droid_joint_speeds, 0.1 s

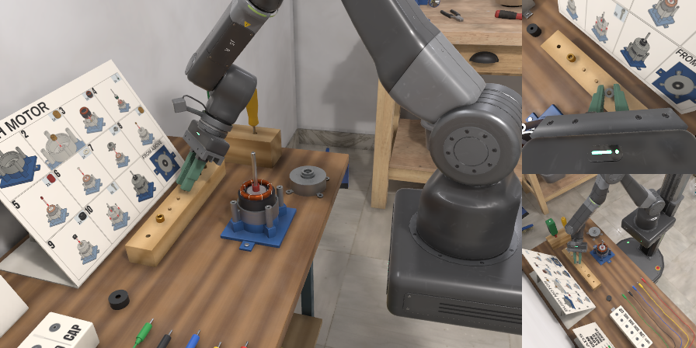R joints 17 49 87 57 39 75, 593 -79 60, 44 41 -80, 69 -73 0, 17. Torso joints 488. Camera 178 674 579, 27 -81 -52, -96 -27 -7

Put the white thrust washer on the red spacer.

[-0.01, -0.12, 0.01, -0.11, 0.05, 0.15, 1.00, 0.000]
